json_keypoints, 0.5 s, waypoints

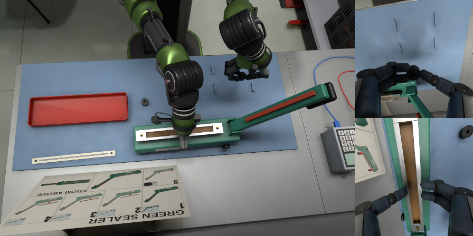R 657 -27 952, 0 0 -100, -100 -2 0, 23, tips 0 -20 129, 12 20 131, -12 20 131. L 514 176 1008, 0 0 -100, 23 97 0, 16, tips 0 18 129, 12 -15 129, -12 -14 130. Base. Camera 876 -108 1756, -31 9 -95, 9 99 6
{"right": {"points": [657.0, -27.1, 1071.5, 678.6, -26.6, 951.5, 635.4, -27.5, 951.5], "thumb": [0.0, -20.1, 129.1], "index": [11.5, 20.2, 131.0], "middle": [-11.5, 20.2, 130.8]}, "left": {"points": [514.2, 176.3, 1127.7, 518.2, 193.5, 1007.7, 509.9, 158.6, 1007.8], "thumb": [0.0, 17.9, 129.1], "index": [11.5, -15.4, 129.1], "middle": [-11.5, -14.5, 129.6]}, "base": [0.0, 0.0, 0.000]}

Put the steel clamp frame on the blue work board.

{"right": {"points": [605.9, -35.6, 1120.5, 619.4, -34.9, 1000.5, 591.1, -35.3, 1000.6], "thumb": [0.0, -12.1, 125.4], "index": [11.5, 13.6, 128.3], "middle": [-11.5, 13.6, 127.9]}, "left": {"points": [513.8, 176.6, 1127.7, 516.2, 186.7, 1007.7, 511.3, 166.0, 1007.8], "thumb": [0.0, 10.5, 125.6], "index": [11.5, -7.7, 124.7], "middle": [-11.5, -8.7, 126.6]}, "base": [0.4, 0.0, 0.000]}
